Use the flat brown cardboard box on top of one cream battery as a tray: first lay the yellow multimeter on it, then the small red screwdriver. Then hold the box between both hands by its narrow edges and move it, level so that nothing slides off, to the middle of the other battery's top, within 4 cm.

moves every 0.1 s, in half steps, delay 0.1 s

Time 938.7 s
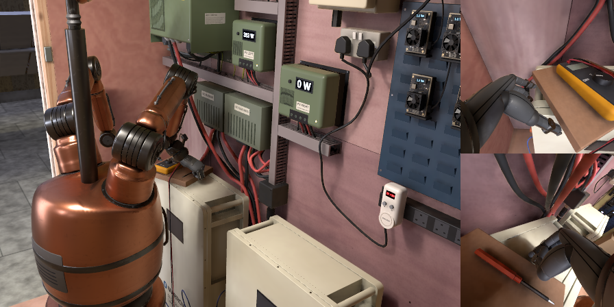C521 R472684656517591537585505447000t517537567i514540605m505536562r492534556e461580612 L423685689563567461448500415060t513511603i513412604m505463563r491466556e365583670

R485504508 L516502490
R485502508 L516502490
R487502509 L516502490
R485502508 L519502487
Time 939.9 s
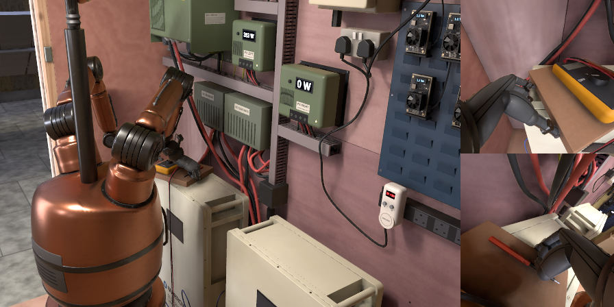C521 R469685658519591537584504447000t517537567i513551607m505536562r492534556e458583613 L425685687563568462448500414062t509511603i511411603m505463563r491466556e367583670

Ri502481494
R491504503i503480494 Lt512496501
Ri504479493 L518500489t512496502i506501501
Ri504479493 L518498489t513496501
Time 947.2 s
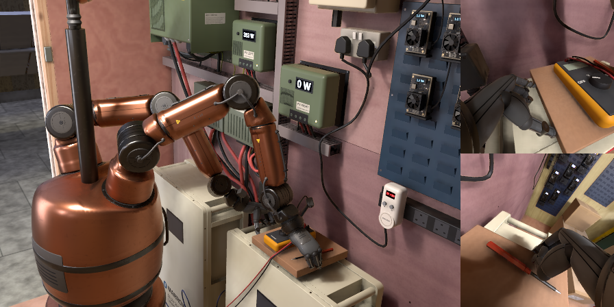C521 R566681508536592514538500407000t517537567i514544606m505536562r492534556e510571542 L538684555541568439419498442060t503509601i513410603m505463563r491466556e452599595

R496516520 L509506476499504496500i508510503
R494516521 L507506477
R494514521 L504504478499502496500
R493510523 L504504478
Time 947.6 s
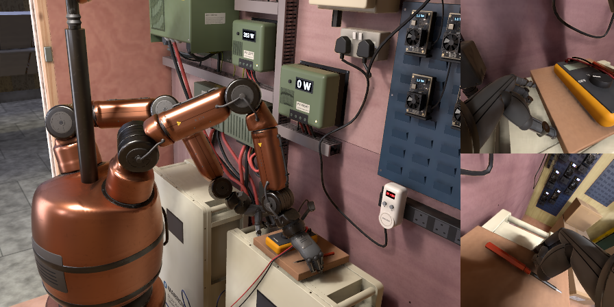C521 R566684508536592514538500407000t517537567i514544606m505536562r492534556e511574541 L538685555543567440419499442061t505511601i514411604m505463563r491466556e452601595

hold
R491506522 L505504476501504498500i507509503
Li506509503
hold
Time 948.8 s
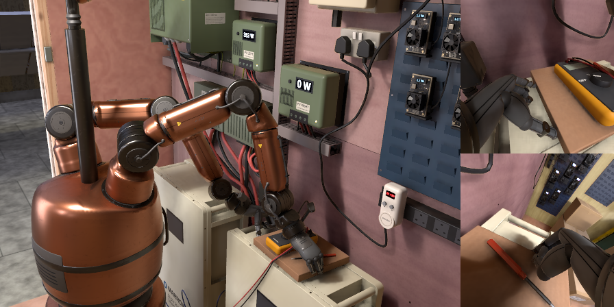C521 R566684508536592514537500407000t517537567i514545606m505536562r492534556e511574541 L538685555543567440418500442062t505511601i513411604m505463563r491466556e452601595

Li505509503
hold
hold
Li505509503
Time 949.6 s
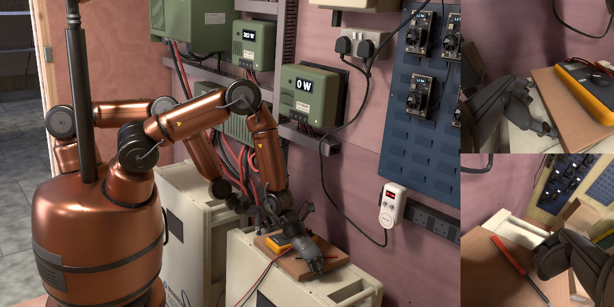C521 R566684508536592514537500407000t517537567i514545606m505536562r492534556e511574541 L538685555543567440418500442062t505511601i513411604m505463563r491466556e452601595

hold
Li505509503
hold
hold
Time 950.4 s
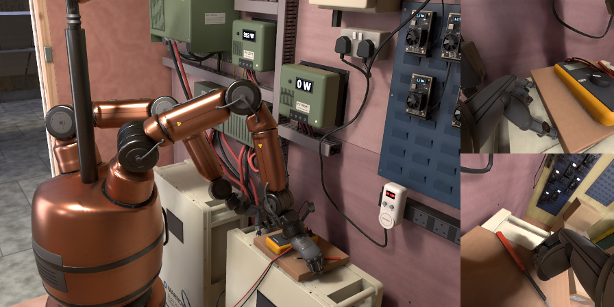C521 R566684508536592514537500407000t517537567i514545606m505536562r492534556e511574541 L538685555543567440418500442062t505511601i513411604m505463563r491466556e452601595

Li504509503
hold
hold
hold
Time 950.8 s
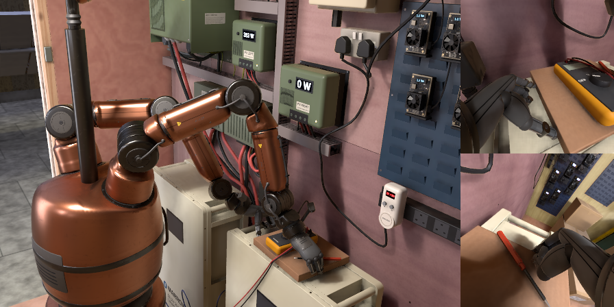C521 R566684508536592514538500407000t517537567i514545606m505536562r492534556e511574541 L538685555543567440418500442062t505511601i512411604m505463563r491466556e452601595

R491506522
R491508522
R491510522
R494510521 L502504480
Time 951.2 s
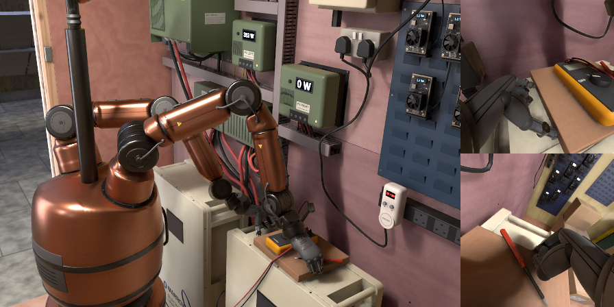C521 R566685508536592514537500407000t517537567i514545606m505536562r492534556e512574541 L538685555543567440418500443062t505511601i512411604m505463563r491466556e452601595

R494510519 L501504484i505509503
R497510516 L498504487
R499508510i507469482 L495504490
R502506507i507471482 L493502496
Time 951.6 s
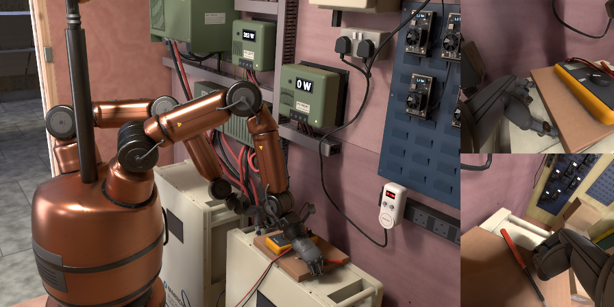C521 R567685507536592515538500407000t517537567i515539604m505536562r492534556e512575540 L538686555543567440418500443061t507511601i514411604m505463563r491466556e452601596

R506504502 L491500502
R510498495i506476483 L489494507t508496501
R512488487i505481487 L486488511t503496501i502509502
R509474484i504486489 L485478514
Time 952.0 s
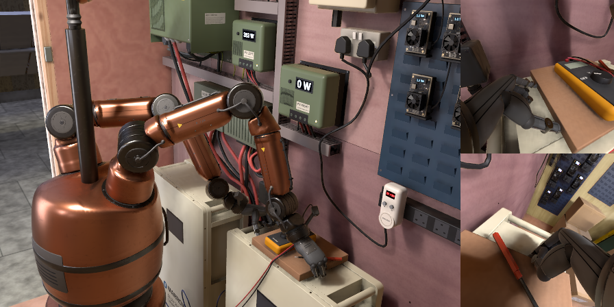C521 R570685505534593516539502408000t517535568i517526598m505536562r492534556e512576539 L535684557542567439418500443053t514506603i517419606m505463563r491466556e451599599

R505464483i502493495 L483468516t497503501i500501500
R498458485i498508505 L474462515t499504501i497493499
R489452486i497512507 L464462514t499503500i496492498
R479450485i498510505 L452464513t500501500i497494498
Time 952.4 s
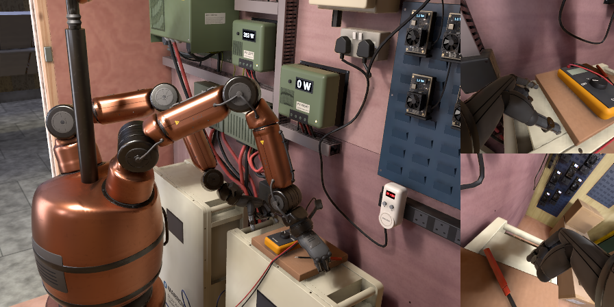C521 R569676502535592516539502408000t517536568i516533602m505536562r492534556e509569537 L529677560542567439418500443059t512510603i514414605m505463563r491466556e449590604

R472450483i499506502 L442466512t500501500
R470450482i500502501 L440468511
R473454486 L442470512e479452515
R480464490 L455478509
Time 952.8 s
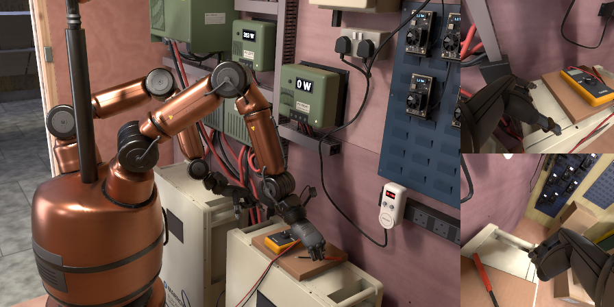C521 R563666498535592516539501408000t517537568i515538604m505536562r492534556e502559534 L517670563542567439418500443059t512510603i513414605m505463563r491466556e445579608

R486476492i499502501 L471486506
R493488496 L485492502
hold
hold
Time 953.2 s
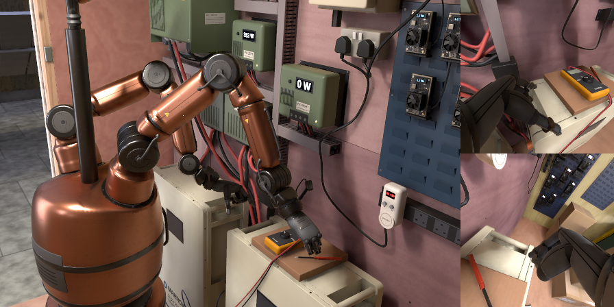C521 R561663497534592516539501408000t517537567i515539604m505536562r492534556e499556533 L513668563542567439418500443059t512510603i513414605m505463563r491466556e443576609

hold
R509504505501500498500
R519514512501498496500
R533526521502496494500
R546534527503494490500
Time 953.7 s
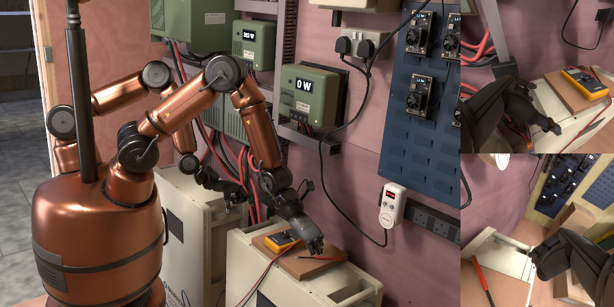C521 R565666500537591517540501408000t517537567i515539604m505536562r492534556e502559534 L513668563542567439418500443059t512510603i513414605m505463563r491466556e443576609

R553540531503494490500
R553542533503494490500
R542540534503494490500
R531536530
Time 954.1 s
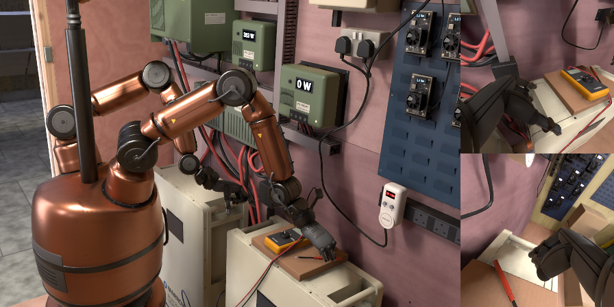C521 R576674506541589521544500410000t517537567i515539604m505536562r492534556e509569534 L513668563542567439418500443059t512510603i513414605m505463563r491466556e443576609

R517528526501498496500
R506522527
R501514525
R499508525
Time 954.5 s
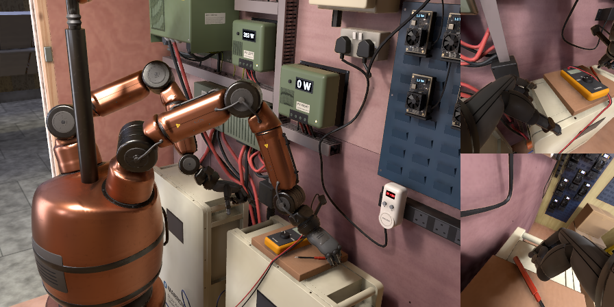C521 R579680512543587522545500411000t517537567i515539604m505536562r492534556e512574537 L513668563542567439418500443059t512510603i513414605m505463563r491466556e443576609

R499502525
R498498527
R499498525
R500498521
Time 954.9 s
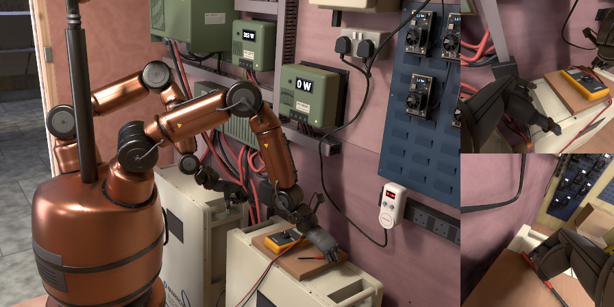C521 R579680518543587522545500411000t517537567i515539604m505536562r492534556e512574541 L513668563542567439418500443059t512510603i513414605m505463563r491466556e443576609

R500498515
R499496504
R497488489
R495480475
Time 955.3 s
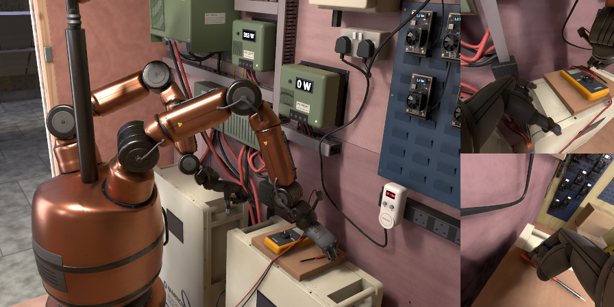C521 R579679520543587522545500411000t517537567i515539604m505536562r492534556e511573542 L513668563542567439418500443059t512510603i513414605m505463563r491466556e443576609

R488470463
R481460452
R477452445
R474450442
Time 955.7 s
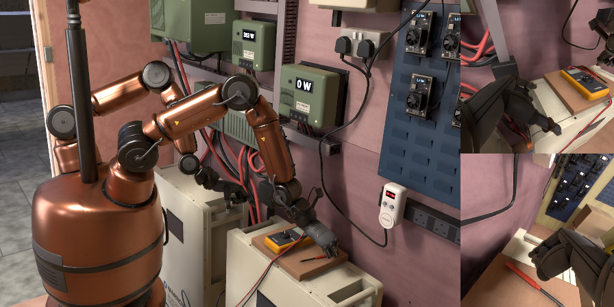C521 R575671509543587522545500411000t517537567i515539604m505536562r492534556e507566534 L513668563542567439418500443059t512510603i513414605m505463563r491466556e443576609

R473452444
R476456449
R481466461
R487478473
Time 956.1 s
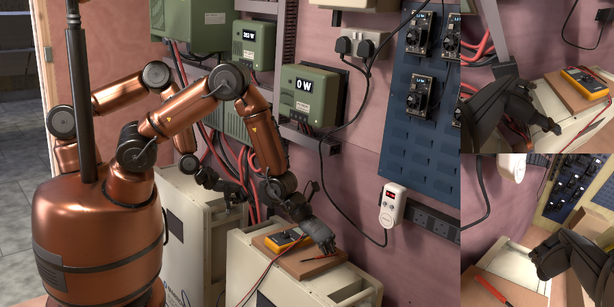C521 R571662499543587522545500411000t517537567i515539604m505536562r492534556e500558526 L513668563542567439418500443059t512510603i513414605m505463563r491466556e443576609

R495490488
R499496496
hold
hold
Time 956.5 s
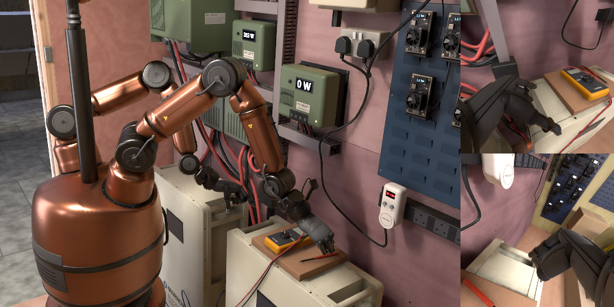C521 R569660497543587522545500411000t517537567i515539604m505536562r492534556e499557525 L513668563542567439418500443059t512510603i513414605m505463563r491466556e443576609

Rt500501502i499504501m500500501
Rt500499515i499511503m500501509r500499504
Rt497484532i499532504m499510527r500500520
Rt496464533i502543500m498535539r498522542
Rt496456520i504537497m499546532r497546541
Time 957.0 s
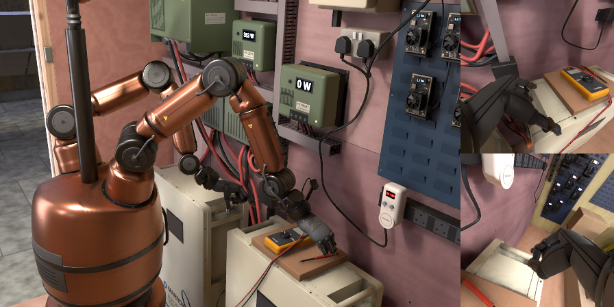C521 R569660497543587522545500411021t515523598i514568608m504547591r491535580e499557525 L513668563542567439418500443059t512510603i513414605m505463563r491466556e443576609

Rt498467505m500537514r498554523
Rt500485499m500518502r500536504
Rt500494499m500511499
Rr500505498
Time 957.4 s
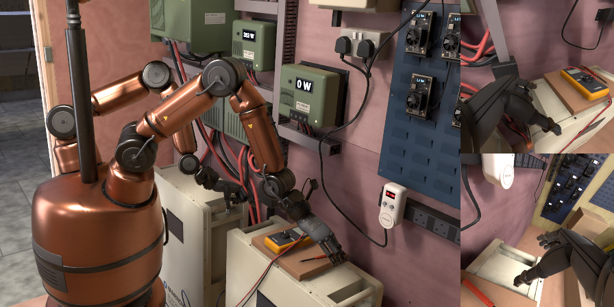C521 R569660497543587522545500411080t513491604i517589604m503585606r489588603e499557525 L513668563542567439418500443059t512510603i513414605m505463563r491466556e443576609

hold
hold
Rr500501500
hold
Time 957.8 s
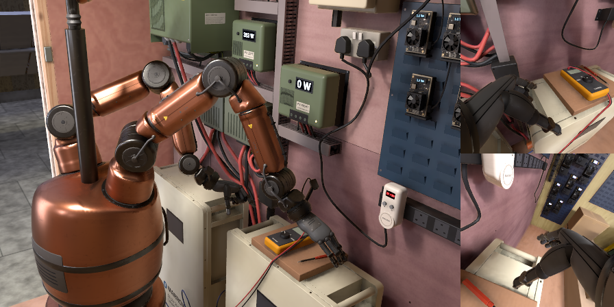C521 R569660497543587522545500411080t513490603i517589604m503589605r489590602e499557525 L513668563542567439418500443059t512510603i513414605m505463563r491466556e443576609

hold
hold
hold
hold
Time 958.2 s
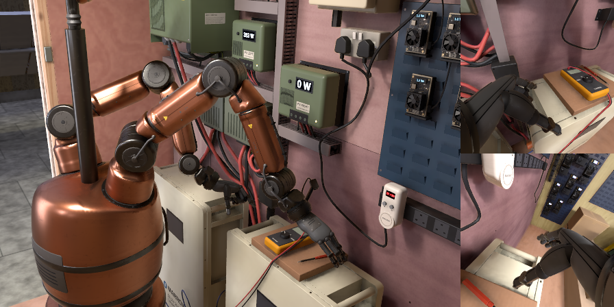C521 R569660497543587522545500411080t513490603i517589604m503589605r489590602e499557525 L513668563542567439418500443059t512510603i513414605m505463563r491466556e443576609

done
